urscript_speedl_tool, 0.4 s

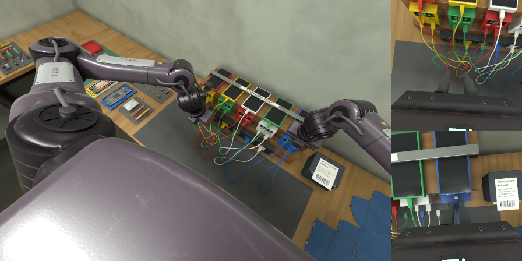R 394 589 308, 21 94 26, 77 0 -64, 11. L 31 570 397, 23 93 28, 78 0 -63, 28. Base. Camera 1584, 0 86 52, 100 0 0

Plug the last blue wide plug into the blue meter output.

speedl(in_tool([0.020, 0.000, 0.005, 0.00, 0.00, 0.00]), a=5) # right
rq_move(255) # right
speedl(in_tool([-0.001, 0.000, -0.001, 0.00, 0.00, 0.00]), a=5) # left
rq_move(189) # left
set_base([0.000, 0.000, 0.000])
